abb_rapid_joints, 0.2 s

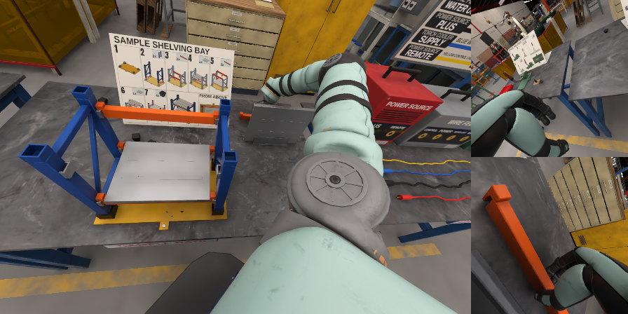R joints 82 93 -121 68 -103 40 -147, 408 -713 757, -37 -10 -92, 69 -69 -20, 12, tips 13 27 105, 18 52 105, 3 52 105. L joints -5 89 40 118 116 -89 54, 439 406 1016, 0 -12 -99, -100 3 0, 34, tips 13 -16 104, 18 -62 105, 3 -63 105. Torso joints 170. Base. Head -49 45. Camera 159 -62 1277, 30 -54 -79, -74 -65 17
T_ROB_R: MoveAbsJ [82.4,92.9,-120.9,67.9,-103.0,40.1,-146.5], vmax, fine, tool0;
T_ROB_R: g_MoveTo 12.3;
T_ROB_R: Set_thumb [13.0,26.9,104.5];
T_ROB_R: Set_index [18.1,51.9,105.3];
T_ROB_R: Set_middle [3.4,51.8,105.3];
T_ROB_L: MoveAbsJ [-4.7,88.9,40.4,117.9,115.7,-88.5,54.0], vmax, fine, tool0;
T_ROB_L: g_MoveTo 33.6;
T_ROB_L: Set_thumb [12.8,-16.1,104.2];
T_ROB_L: Set_index [17.8,-62.1,105.0];
T_ROB_L: Set_middle [3.3,-62.6,105.0];
Set_torso [169.8];
Set_base [0.0,0.0,0.0];
Set_head [-49.3,44.5];

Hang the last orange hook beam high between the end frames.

T_ROB_R: MoveAbsJ [83.7,93.9,-120.8,68.8,-103.7,41.3,-147.2], vmax, fine, tool0;
T_ROB_R: g_MoveTo 0.0;
T_ROB_R: Set_thumb [13.6,35.9,101.9];
T_ROB_R: Set_index [17.7,46.1,103.9];
T_ROB_R: Set_middle [3.5,49.4,104.1];
T_ROB_L: MoveAbsJ [-4.8,88.8,40.5,117.9,115.7,-88.6,54.0], vmax, fine, tool0;
T_ROB_L: g_MoveTo 33.4;
T_ROB_L: Set_thumb [13.0,-16.5,104.2];
T_ROB_L: Set_middle [3.4,-62.1,104.9];
